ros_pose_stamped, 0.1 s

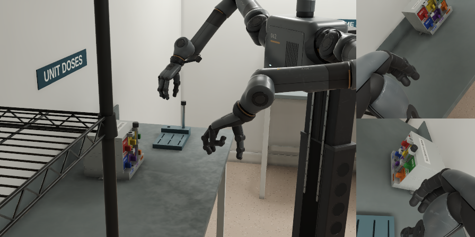R 400 -418 228, 1 0 -100, 91 41 1, 36, tips 17 20 124, 26 73 124, 6 73 125, -13 40 66. L 522 290 252, 0 1 -100, -58 81 1, 72, tips 17 -2 124, 28 -91 125, 6 -91 124, -13 -40 66. Base. Camera 1152 1401 771, -38 -87 -31, -92 40 0
right_pose: {position: {x: 0.4002, y: -0.4177, z: 0.2284}, orientation: {x: 0.544, y: 0.839, z: 0.004, w: 0.004}}
right_gripper: {position: 0.0360}
right_thumb: {thumb_x: 0.0172, thumb_y: 0.0203, thumb_z: 0.1241}
right_index: {index_x: 0.0259, index_y: 0.0729, index_z: 0.1243}
right_middle: {middle_x: 0.0056, middle_y: 0.0728, middle_z: 0.1246}
right_ring: {ring_x: -0.0131, ring_y: 0.0403, ring_z: 0.0663}
left_pose: {position: {x: 0.5219, y: 0.2899, z: 0.2516}, orientation: {x: -0.304, y: 0.953, z: 0.004, w: 0.002}}
left_gripper: {position: 0.0722}
left_thumb: {thumb_x: 0.0167, thumb_y: -0.0023, thumb_z: 0.1238}
left_index: {index_x: 0.0276, index_y: -0.0908, index_z: 0.1250}
left_middle: {middle_x: 0.0056, middle_y: -0.0911, middle_z: 0.1241}
left_ring: {ring_x: -0.0131, ring_y: -0.0401, ring_z: 0.0664}
base: {forward: 0.0000, left: 0.0000, turn_left: 0.000}

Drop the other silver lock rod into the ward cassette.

right_pose: {position: {x: 0.3582, y: -0.4500, z: 0.2272}, orientation: {x: 0.569, y: 0.822, z: 0.000, w: 0.006}}
right_gripper: {position: 0.0365}
right_thumb: {thumb_x: 0.0175, thumb_y: 0.0195, thumb_z: 0.1241}
right_index: {index_x: 0.0256, index_y: 0.0729, index_z: 0.1243}
right_middle: {middle_x: 0.0056, middle_y: 0.0729, middle_z: 0.1246}
right_ring: {ring_x: -0.0134, ring_y: 0.0410, ring_z: 0.0656}
left_pose: {position: {x: 0.5217, y: 0.2897, z: 0.2516}, orientation: {x: -0.304, y: 0.953, z: 0.004, w: 0.003}}
left_gripper: {position: 0.0723}
left_thumb: {thumb_x: 0.0167, thumb_y: -0.0024, thumb_z: 0.1238}
left_index: {index_x: 0.0278, index_y: -0.0912, index_z: 0.1250}
left_middle: {middle_x: 0.0056, middle_y: -0.0912, middle_z: 0.1240}
left_ring: {ring_x: -0.0132, ring_y: -0.0402, ring_z: 0.0661}
base: {forward: 0.0002, left: 0.0000, turn_left: 0.000}
